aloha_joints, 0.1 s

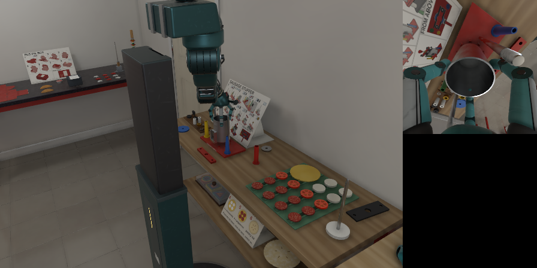R joints -61 45 44 -37 -71 -113, 410 458 157, 1 0 -100, -100 -1 -1, 83, tips 0 -50 152, 43 25 152, -42 24 152. Torso joints 812. Base. Camera -398 -912 906, 39 79 -46, 88 -47 -5
[-1.059, 0.777, 0.775, -0.642, -1.231, -1.973, 0.56, 0.000, -0.050, 0.152, 0.043, 0.025, 0.152, -0.042, 0.024, 0.152, 0.812, 0.000, 0.000, 0.000]

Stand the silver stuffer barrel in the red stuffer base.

[-1.055, 0.780, 0.769, -0.630, -1.225, -1.984, 0.46, 0.000, -0.023, 0.146, 0.007, 0.004, 0.139, -0.005, 0.008, 0.140, 0.812, 0.000, 0.000, 0.000]
